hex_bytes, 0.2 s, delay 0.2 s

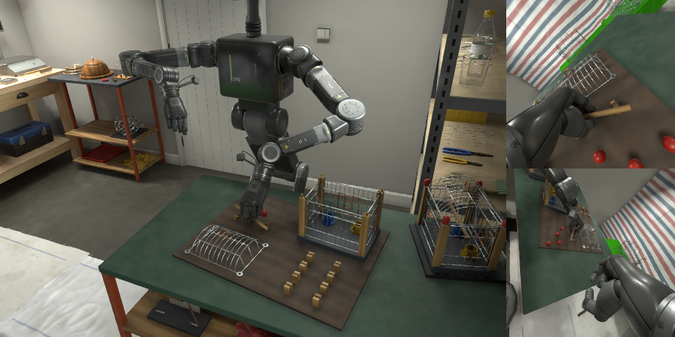R -282 533 1296, 0 100 0, 35 0 -94, 4, tips 17 33 106, 18 61 108, 6 43 74, -10 40 66, -22 39 59. L -39 729 1021, 0 100 -1, 53 0 85, 0, tips 15 -43 122, 23 -52 125, 6 -53 123, -10 -40 61, -21 -39 55. Base. Camera 757, -2 47 88, 100 4 0

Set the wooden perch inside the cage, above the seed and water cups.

800800800800800800F588008008008008008008008008008008008008008008007E3803617800800800FFF80080080080080080080180E803800800800800800800800800800
